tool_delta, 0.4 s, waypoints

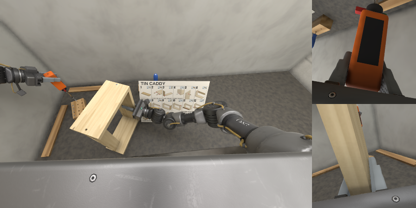R -185 582 354, -95 -6 31, 31 1 95, 18. L -560 464 462, 53 64 56, -73 1 68, 42. Base. Camera 765, 0 85 53, 100 0 0

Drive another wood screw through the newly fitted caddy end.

R499501500500500504482 L399510497521500518490 B500500500
